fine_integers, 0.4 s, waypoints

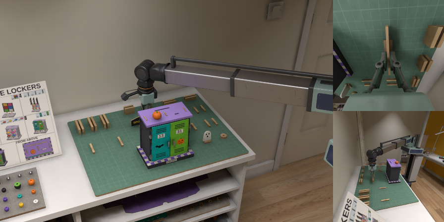R 770 625 50, 0 0 -100, 100 -1 0, 7. Base. Camera -616 1138 1095, 75 -33 -57, -39 -92 1
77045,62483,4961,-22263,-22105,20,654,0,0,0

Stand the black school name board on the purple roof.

76836,62487,6861,-22270,-22091,40,22,-2,3,0
